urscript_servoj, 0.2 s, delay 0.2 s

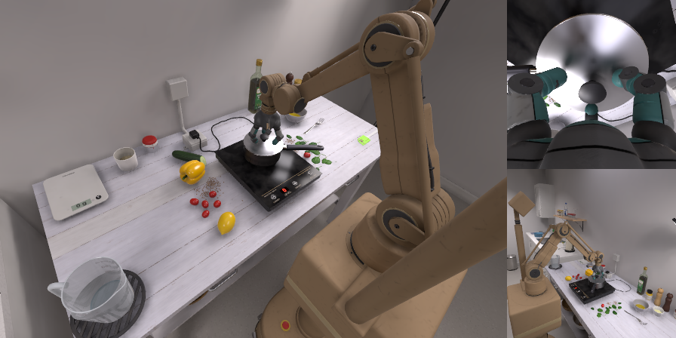R joints 6 37 136 1 91 -25, 578 -57 164, -2 2 -100, 95 32 -2, 67, tips 0 -46 118, 36 21 119, -39 22 119. Torso joints 198. Camera 56 505 755, 49 -49 -72, -63 -77 9
servoj([0.1086, 0.6532, 2.3703, 0.0133, 1.5937, -0.4383])
rq_move(126)
set_thumb([0.000, -0.046, 0.118])
set_index([0.036, 0.021, 0.119])
set_middle([-0.039, 0.022, 0.119])
set_torso([0.198])

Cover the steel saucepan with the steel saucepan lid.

servoj([0.1074, 0.5665, 2.2813, 0.0136, 1.5938, -0.4370])
rq_move(134)
set_thumb([0.000, -0.043, 0.120])
set_index([0.036, 0.021, 0.120])
set_middle([-0.036, 0.021, 0.119])
